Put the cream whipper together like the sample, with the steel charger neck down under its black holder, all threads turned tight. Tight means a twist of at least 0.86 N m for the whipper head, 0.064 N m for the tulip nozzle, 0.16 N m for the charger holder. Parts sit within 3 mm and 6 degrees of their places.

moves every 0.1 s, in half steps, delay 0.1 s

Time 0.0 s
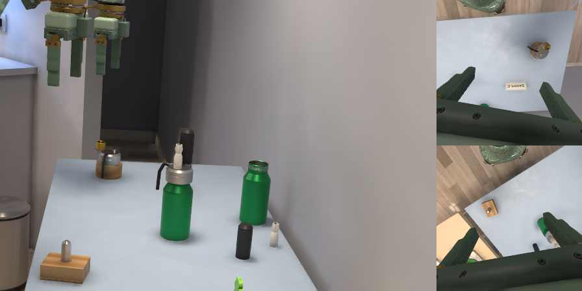C514 R432562597499600500514500599110e398516533 L439570692501600500514500599110e375506725

hold
B501501503
B504504509
B507508518
R501500504 L501502504 B511513528
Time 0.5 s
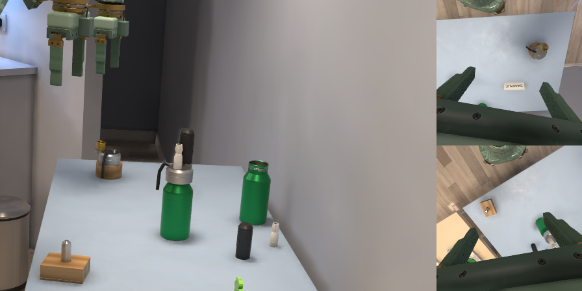C514 R433562599499600500512500599110e400516534 L438570695501600500512500599110e374506727

B514517537
B517520544
B519523551
B522526557
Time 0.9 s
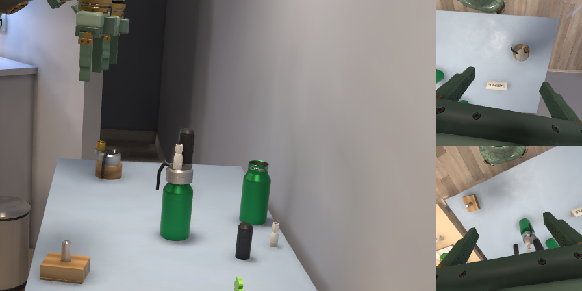C514 R441562616499600500502500600110e416516549 L436570712501600500502500600110e369506737

B523528561
B524530565
B525531567
B526532568
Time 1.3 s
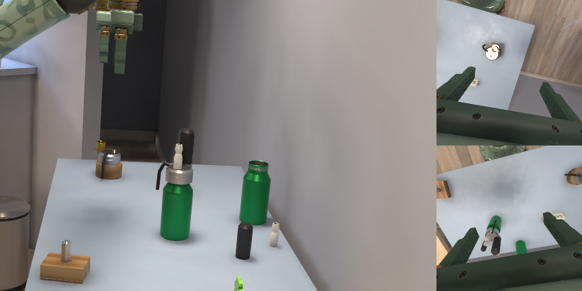C514 R451563652499600500481500598110e438516577 L426571745501600500480500598110e357506753

B525532567
B524530565
B523528562
B522527558
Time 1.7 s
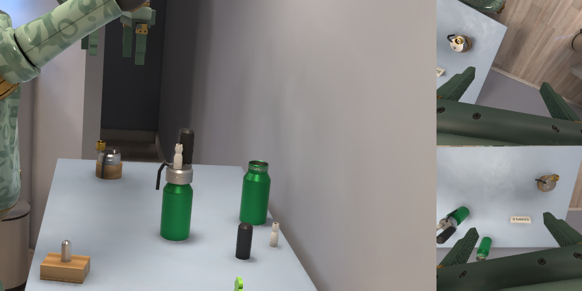C514 R454563689499600499461500592110e456516613 L410571775501600500460500592110e340506768

B520524552
B517521545
B514517538
B512513530
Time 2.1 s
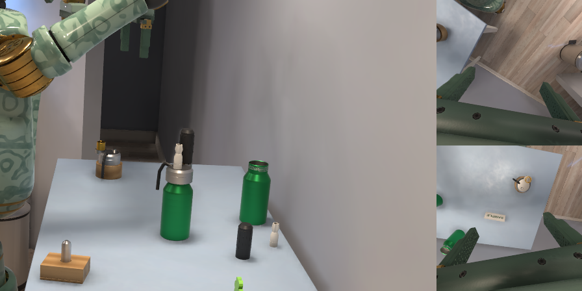C514 R451563714499600499449501586110e465516643 L396571793500600500448500585110e325506778

B509510521
B505506512
hold
hold
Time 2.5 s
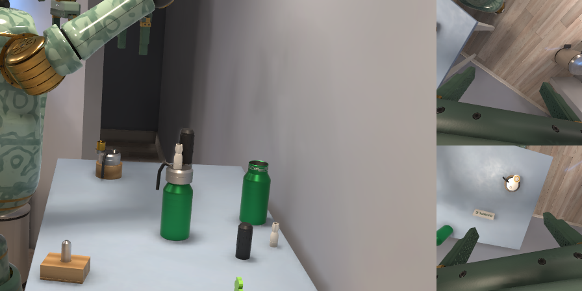C514 R448563727499600499443501582110e468516657 L388571801501600500442500581110e318506781

hold
hold
hold
hold
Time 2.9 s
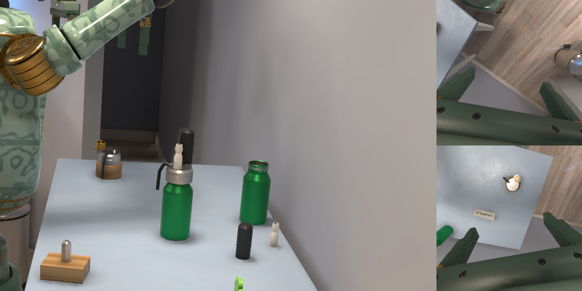C514 R448562726499600499443500582110e468516657 L388570800500600500442500582110e319506781

hold
R497512499500524500474 L492508521505508496496e480532523
R494528500500550500500 L482518548510518492500e461560540
R488546502500576500500 L472534576516530491500e449576542
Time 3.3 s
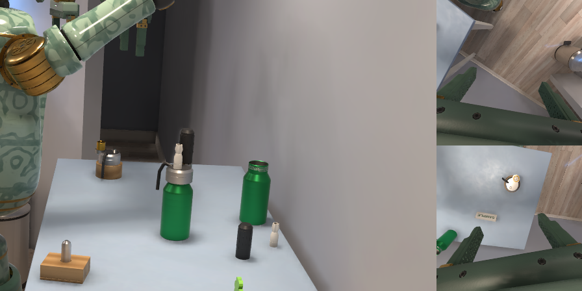C514 R448565725499600499454500589084e468516657 L387572804502600503446499584106e317508783

R487556500500598500500 L469548592523538488500e445596543
R487564498503610501500 L474560593528546489500e445618543
R487568500503610501500 L483570588531552492500e454632538
R487564500500602500500 L497574575532552496500e473634532
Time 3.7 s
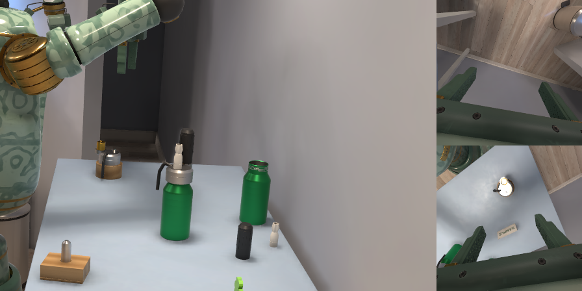C514 R445578726499600500526500596084e472523658 L381583823514598517474487596106e305530793

R487560500500596500500 L510574564531552498500e490648528
R487562498500598500500 L521572552534556501500e501650516
R487568498501604502500 L537574541539560504500e517640507
R487570498501608502500 L553570527542564505500e525626498
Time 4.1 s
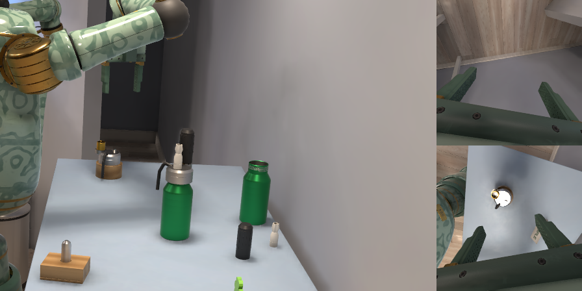C514 R443590726500600500580500560084e476532661 L382598836524592530508467594106e302562798

R487570498500608500500 L564566517542566507500
R487570498500610500500 L573558505544566507500
R487568500500610500500 L582548492546566506500
R487564498500610500500 L593536476549566507500
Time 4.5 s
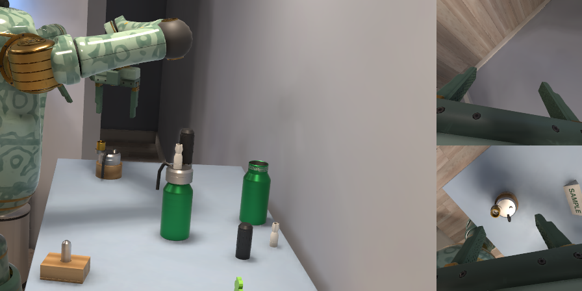C514 R440606726500600500598500481084e478544664 L396613840538582543551443564106e308586797

R489556497500610500500 L602524464552566506500
R491542499502596499500 L606512452554566505500e548560484
R493528498502572499500 L609502441554562505500
R496514499500544500500 L607492433556558503500
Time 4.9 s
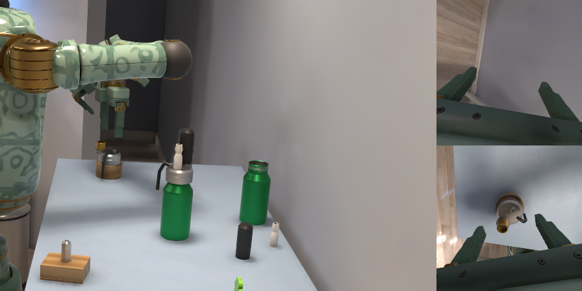C514 R437619726500600500548500412084e479557667 L421619832559565548575433499106e318601794

L603484428555556501500
L596478420554554499500
R499500498 L590476414554552499500e544520492
L583472407556550496500e542516493
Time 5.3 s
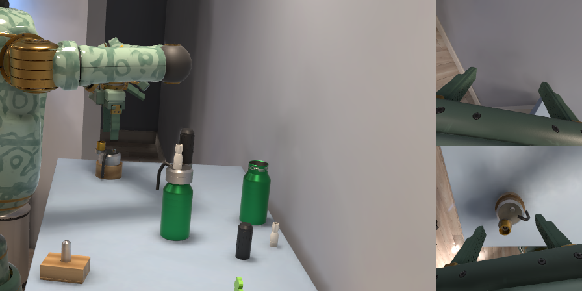C514 R437621726500600500536500407084e479559667 L441617818575549544566444450106e330608793

L578468403556550496500e541510497
L569466397555548495500
R500498500 L561464396556544490500
L548468408549536490500
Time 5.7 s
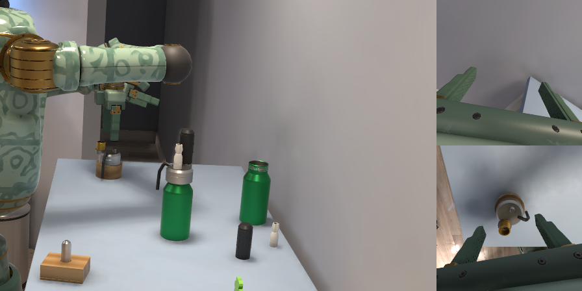C514 R437621725500600500537500407084e479559667 L460609795591529529536478409106e340610791

L535476427537528492500
L519484454522518495500
L505492482
L501498496502502499500
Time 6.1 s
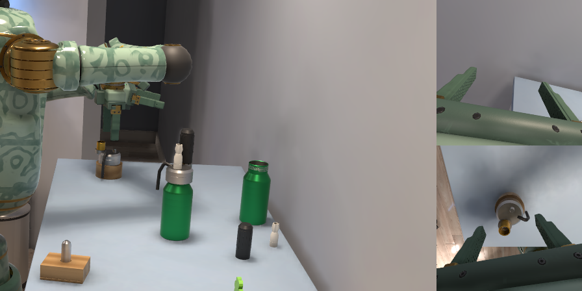C514 R437621725500600500537500407084e479559667 L467605781596519518519500402106e346610791

L500500500
hold
R499516498500504500500
R499544498502510499500
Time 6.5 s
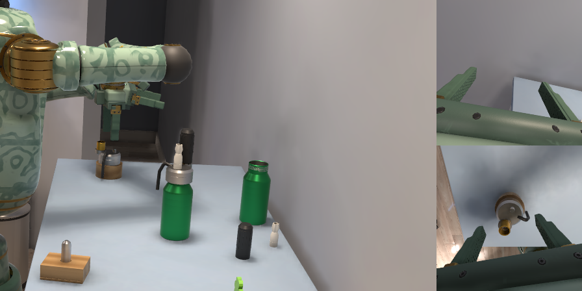C514 R437621726500600500537500407084e479559667 L467605781597519518518500402106e346610791

R501564497503510501500
R501570497
R500558500
R498540501499500498500
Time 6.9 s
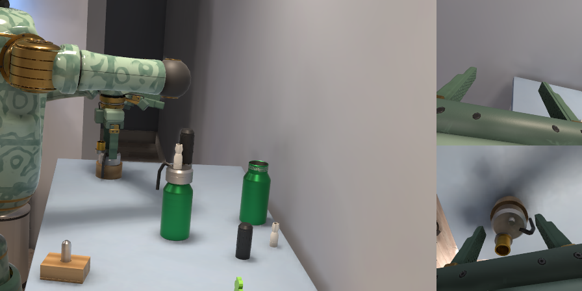C514 R437635725499600501532501405084e479568666 L467605781596519518518500402106e346610791

R497522499
hold
hold
R500498500500500500460
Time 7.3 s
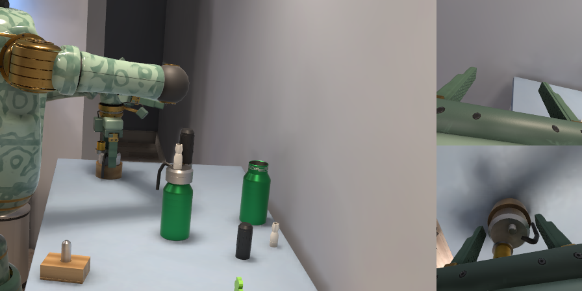C514 R437639725500600500532500405084e478571667 L467605781597519518518500402106e346610791

R500498500500500500460
R500498500500500500460
R500498500500500500490
R500498500500500500490
R499498498500500500490
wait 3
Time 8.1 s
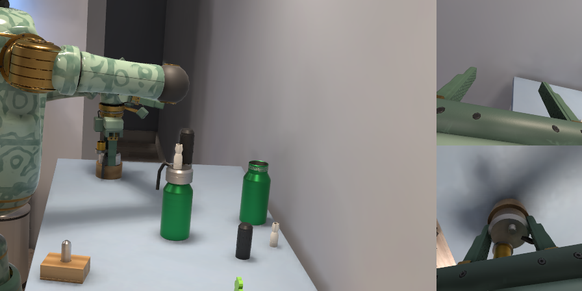C514 R437639725500600500532500405058e478571667 L467605781597519518519500402106e346610791

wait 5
R497470499
R497438499
R498410501
R500392500
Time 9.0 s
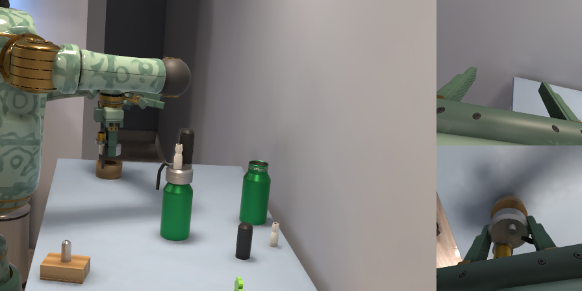C514 R437630725500600500532500405058e479567667 L467605781597519518518500402106e346610791

R499382498
R499384498
R497404499
R497428499
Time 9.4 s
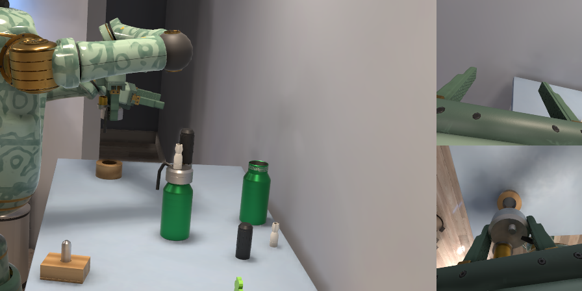C514 R437605725500600501532500405058e479551666 L467605781597519518518500402106e346610791

R500462500e499490498
Re502506499
hold
hold
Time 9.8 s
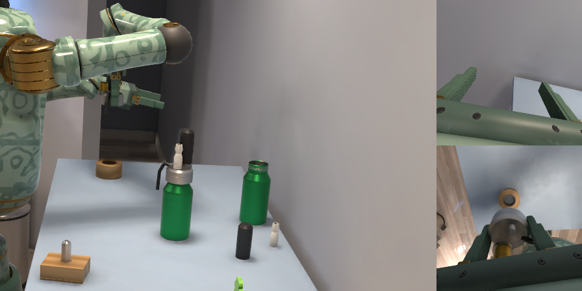C514 R437598725500600500532500405058e478547666 L467605781597519518518500402106e346610791

hold
hold
hold
R499500498
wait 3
B500498498
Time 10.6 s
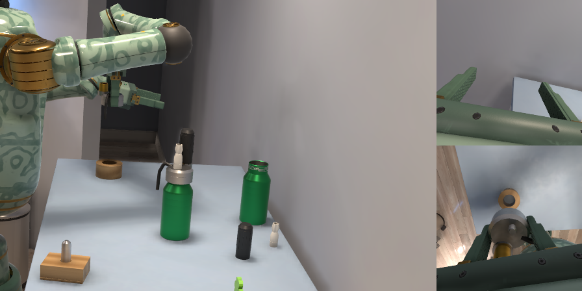C514 R437599725500600500532500405058e478547666 L467605781597519518519500402106e346610791

B498491491
B496481480
R502498493503500501500 B494472470
B492464462
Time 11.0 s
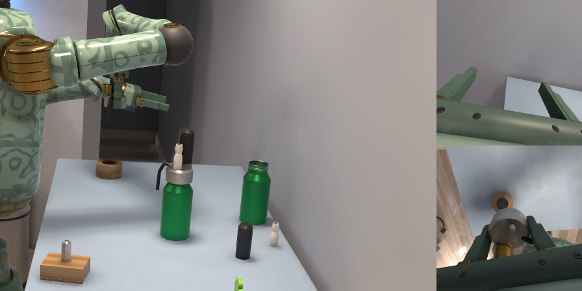C514 R441599717500600500528500404058e480547658 L474605772597519514514500401106e351610788

B491457456
B490452450
B488449446
B487447445
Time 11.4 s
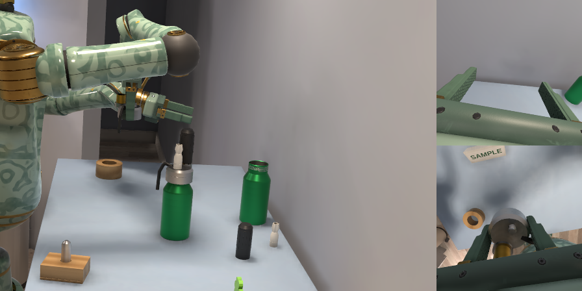C514 R454599686500600501513501401058e484547625 L494605736598519500500500400106e374610771

B488449446
B489451448
B490455452
B491461459
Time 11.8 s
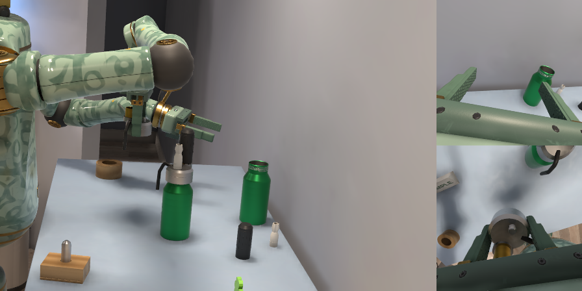C514 R463599648500600501497501400058e482547582 L511605691597519484484500401106e398610745

B493468467
B495476476
B497486485
hold
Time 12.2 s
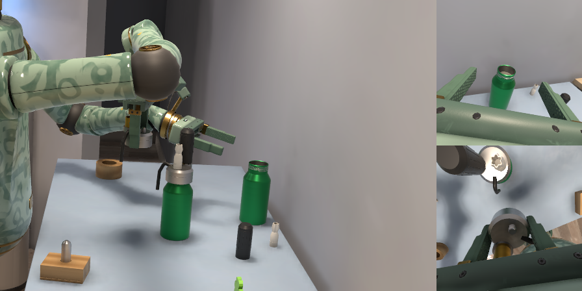C514 R465599626500600501488501401058e477547556 L517604664595519475475500403106e411610726

hold
hold
hold
R499498496500500500500
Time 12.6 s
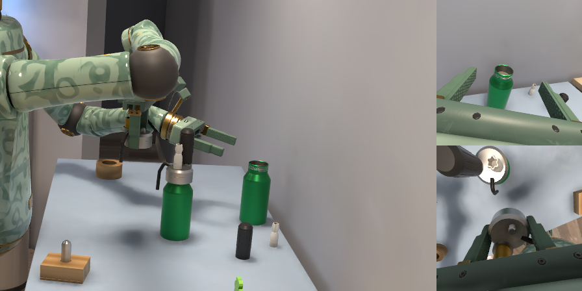C514 R465599626500600501487501401058e477547554 L517605664595519474474500403106e412610725

hold
hold
L498520501
L498542501
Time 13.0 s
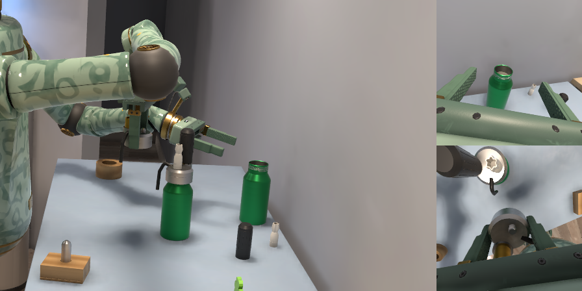C514 R465599626500600500487500401058e477547554 L517605664595519474474500403106e412610725

L499558503
L499566504
L499556503
L498540501500498500500
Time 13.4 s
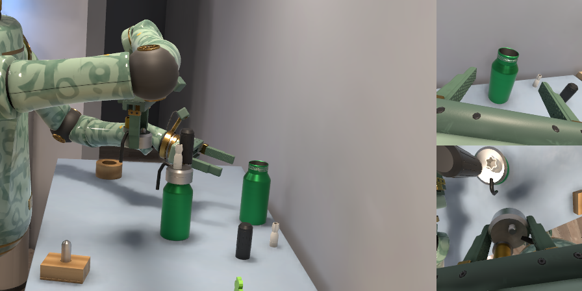C514 R465599626500600500487500401058e477547554 L517618664595519474474500403106e408615723

L500520500
hold
hold
hold
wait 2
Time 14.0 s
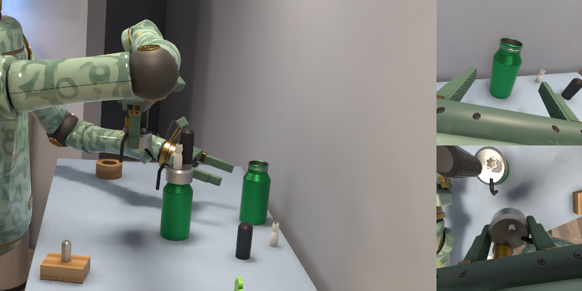C514 R465599626500600501487501401058e477547554 L517622664595519475475500403106e407617721

L498496501
hold
hold
hold
L520516496
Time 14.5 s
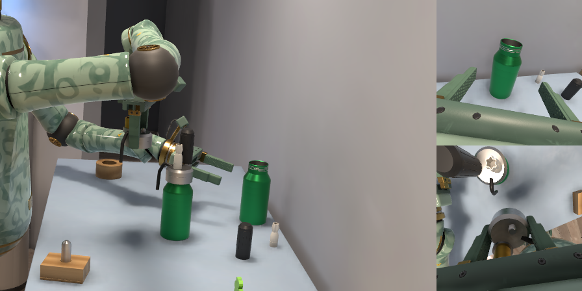C514 R465599626500600501487501401058e477547554 L517622665595519475475500403106e407617721

L540532493
L553540493
L558542491500500500482
L559526487
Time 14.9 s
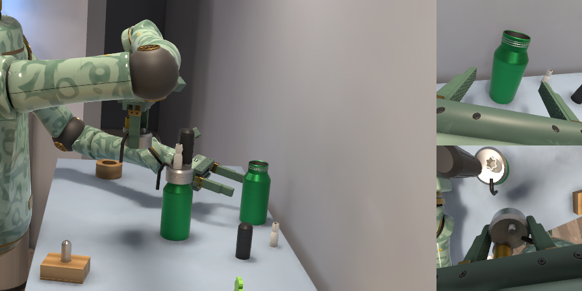C514 R465599626500600500487500401058e477547554 L526629663595519475475500403106e411619716

L558508485
L546498487
L532498489
L515500495
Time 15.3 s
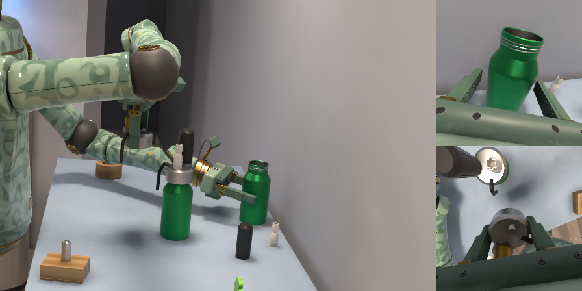C514 R465599626500600500487500401058e477547554 L537631661595519475475500403088e421618709

hold
L498498501
L498498501500500500460
L498498501500500500460
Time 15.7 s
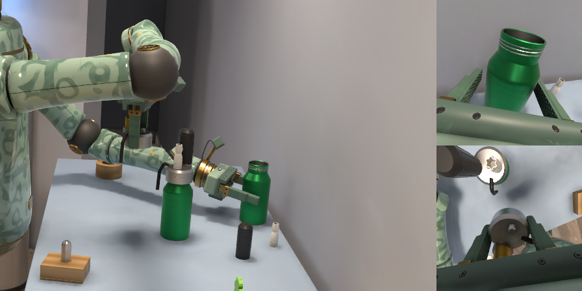C514 R465599626500600501487501401058e477547554 L539631660595519475475500403088e423617707

L500498500500500500460
L500498500500500500490
L500498500500500500490
L498498501500500500490
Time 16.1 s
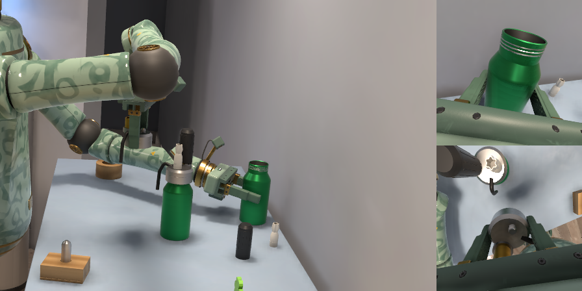C514 R465599626500600501487501401058e477547554 L539631660595519475475500403065e423617707

hold
hold
hold
hold
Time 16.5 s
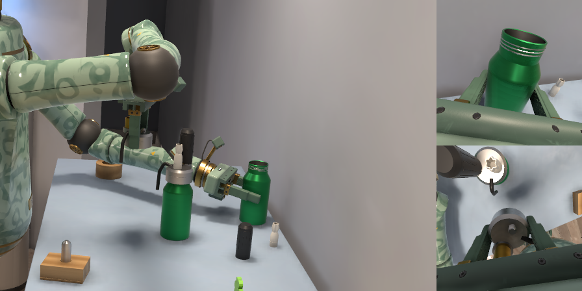C514 R465599626500600501487501401058e477547554 L539632660595519475475500403065e423617707

L499472498
L500442500e511476522
L500414500e518464530
L497402499e521456531
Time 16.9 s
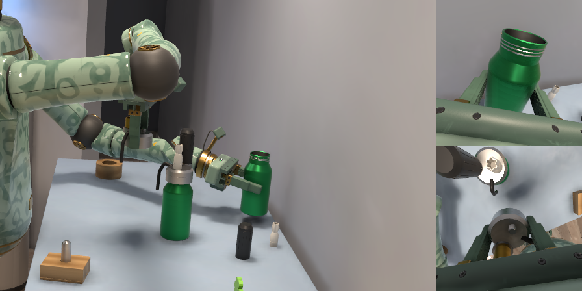C514 R466599626500600501487500401058e477547554 L539624660595520475475500403065e424615710

L497412499e521460525
L497438499e516472516
L500468500e506486506
L500486500e503496501
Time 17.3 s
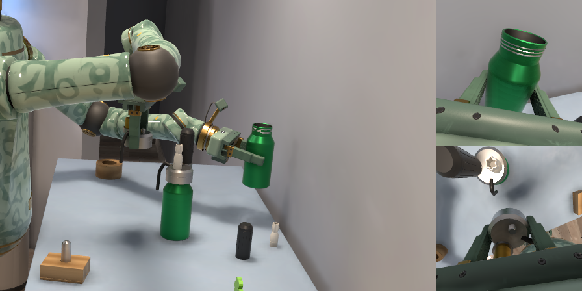C514 R465599626500600500487500401058e477547554 L539608660595519475475500403065e428607715

hold
hold
B500500501
B500499508
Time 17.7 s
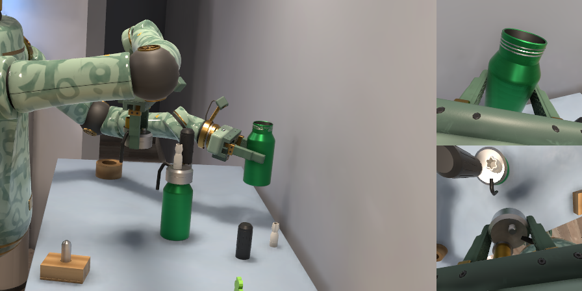C514 R465599626500600500487500401058e477547554 L539607660595519475475500403065e429606715

B500498521
B500497536
B499496548
B499495559
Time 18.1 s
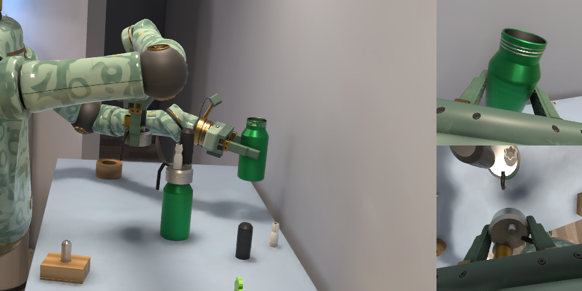C514 R465599631500600501494501400058e480547560 L536607669596519481481500402065e422606718

B499494566
B499494569
B500494569
B500494566
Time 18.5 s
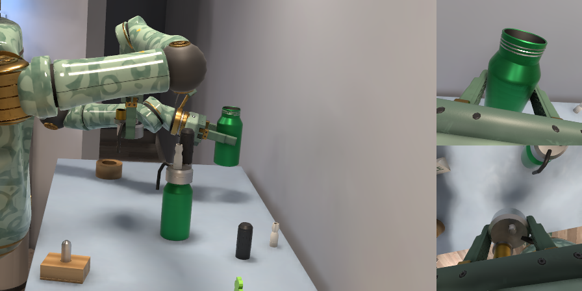C514 R458599648500600500516500401058e488547579 L519607701598519503503500400065e400606723

B499495559
B499496550
B500497537
B500498523
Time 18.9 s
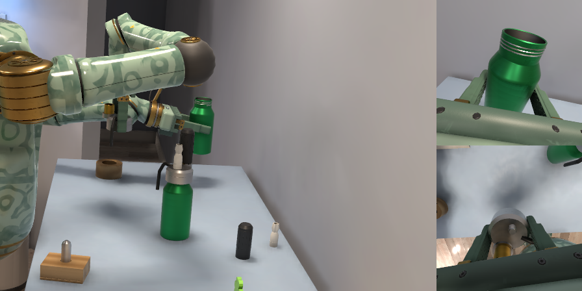C514 R450599659500600500533500405058e492547599 L501607723596519520520500402065e379606723

hold
hold
hold
hold
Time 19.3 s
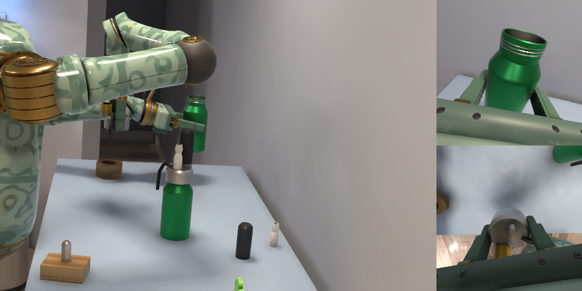C514 R449599661500600500535501406058e493547603 L498607726596519522523500403065e375606723

R498492501 L497498497500502500500
R501466510500496500500 L492498482500510500500
R504436520500492500500 L486498465500520500500
R501410527500490500500 L479496448500532500500
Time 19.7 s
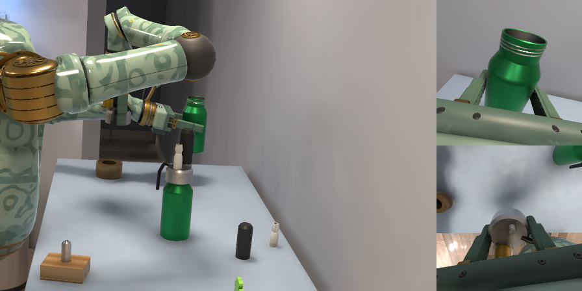C514 R450594663500600500537500407058e492545603 L498607723597519517517500402065e374605724

R498394532500486500500 L474492435502544499500
R500390532500484500500 L471492430502548499500
R502388531500484500500 L467496426500548500500
R506390532500484500500 L466502427500548500500
